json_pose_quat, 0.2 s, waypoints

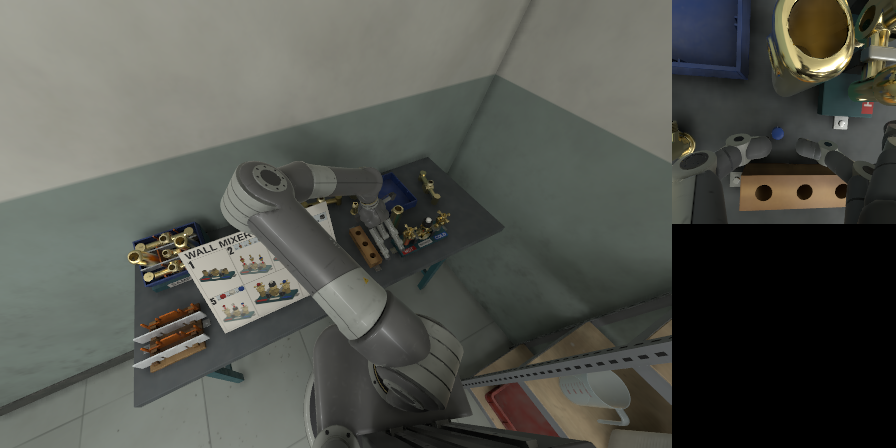R 539 -79 32, -1 -25 -97, -94 -33 9, 28, tips 0 -27 158, 30 124 157, 0 24 161, -30 124 157. Camera 13 148 821, 59 -8 -80, -13 -99 0
{"arm": {"position": [0.539, -0.079, 0.032], "rotation": [0.107, 0.812, -0.570, 0.070], "gripper": 0.028, "thumb": [0.000, -0.027, 0.158], "index": [0.030, 0.124, 0.157], "middle": [0.000, 0.024, 0.161], "ring": [-0.030, 0.124, 0.157]}}

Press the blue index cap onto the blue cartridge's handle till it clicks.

{"arm": {"position": [0.546, -0.082, 0.015], "rotation": [0.105, 0.817, -0.563, 0.065], "thumb": [0.000, -0.027, 0.159], "index": [0.030, 0.124, 0.158]}}
